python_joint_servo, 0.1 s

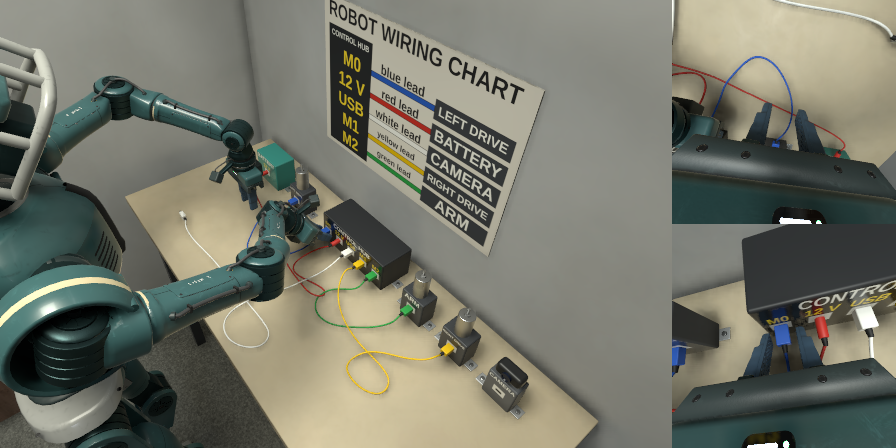R joints 70 -4 -106 53 33 -53 -94, 636 43 46, 70 1 -71, 1 -100 -1, 34. L joints 88 38 -102 89 89 -77 52, 502 192 131, 0 1 -100, 0 100 1, 34. Torso joints 496. Base. Camera 130 -699 954, 43 57 -70, 80 -60 0
right.servo_j([1.229, -0.063, -1.841, 0.925, 0.571, -0.930, -1.632])
right.gripper.move(0.034)
left.servo_j([1.542, 0.669, -1.787, 1.562, 1.546, -1.343, 0.899])
left.gripper.move(0.034)
torso.move(0.496)
base.move(0.000, 0.000, 0.000)

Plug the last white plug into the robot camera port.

right.servo_j([1.272, -0.022, -1.856, 1.056, 0.575, -0.999, -1.582])
left.servo_j([1.534, 0.749, -1.795, 1.631, 1.525, -1.330, 1.066])
torso.move(0.497)
